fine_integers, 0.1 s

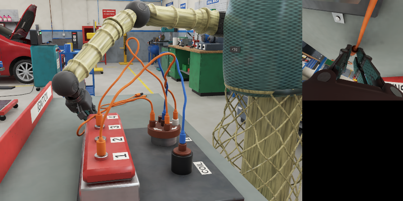R 847 -147 48, -50 -49 -71, 80 -58 -17, 17. Base. Camera 1171 863 384, -50 -83 -25, -86 52 0
84735,-14672,4801,23869,13261,-10870,1741,0,0,0

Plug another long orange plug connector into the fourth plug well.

84624,-14144,9267,23960,13644,-10461,0,3,0,3
